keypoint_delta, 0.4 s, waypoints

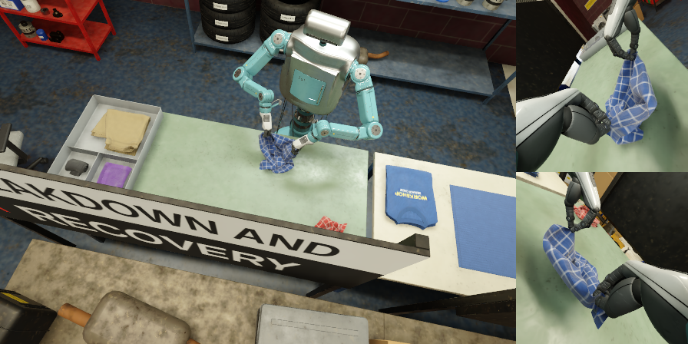R 122 1450 1013, -1 100 -2, 3 -2 -100, 0, tips 13 47 121, 22 55 125, 4 55 124. L 291 1450 896, -2 100 -1, 94 2 33, 0, tips 17 -47 121, 22 -56 126, 4 -50 123. Base. Camera 1585, 4 89 46, 100 -5 0

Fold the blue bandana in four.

R488450514501499504496500504t506524487i497478489m501489495 L501450505501500502503500497t503475486i497524488m500505497 B500500500
